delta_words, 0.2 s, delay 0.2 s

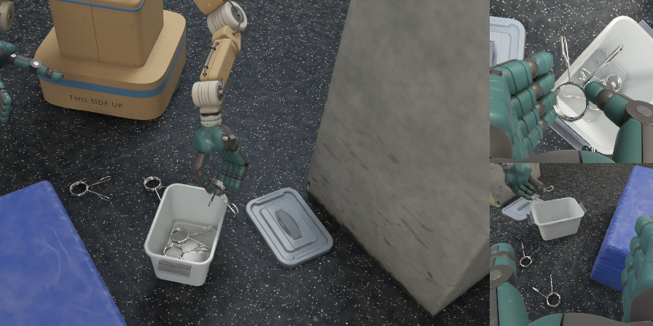R -526 998 1171, 76 41 -50, -53 -5 -85, 156, tips 0 -96 181, 43 93 184, 14 93 184, -14 93 184, -43 93 184. L 15 1205 1045, 17 84 -52, -84 -15 -52, 40, tips 0 32 178, 43 -34 183, 14 -34 183, -14 -34 183, -43 -34 183. Camera 1454, 5 73 68, 100 -8 0

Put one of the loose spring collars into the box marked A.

R right 0 tipaway 0 L left 68 down 1 near 64 tipnear 1 cw 1 tipleft 7 close 15t500485496i500507498m500507498r500507498l500508498
